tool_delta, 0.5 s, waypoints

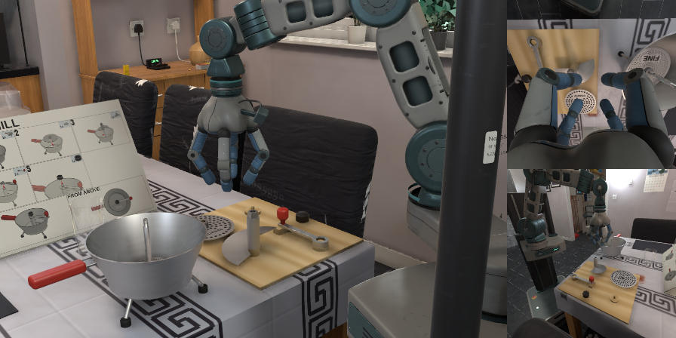R -56 359 1051, -1 100 0, -100 -1 8, 53, tips 0 -36 157, 36 0 157, 0 36 157, -36 0 157. Camera 550, -1 31 95, 100 3 0

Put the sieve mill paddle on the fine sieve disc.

R462459540501500500501t500500500i500500500m500500500r499500500
